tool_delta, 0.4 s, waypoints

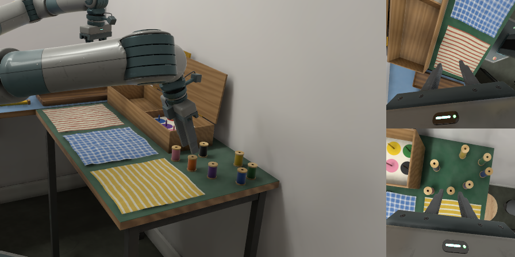R 32 535 1200, 29 94 18, 53 0 -85, 46. L -340 427 1622, 0 100 0, -48 0 -88, 54. Base. Camera 1382, 3 37 93, 100 -8 0

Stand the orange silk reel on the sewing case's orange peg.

R497501548500500500500 L500500500 B500500500
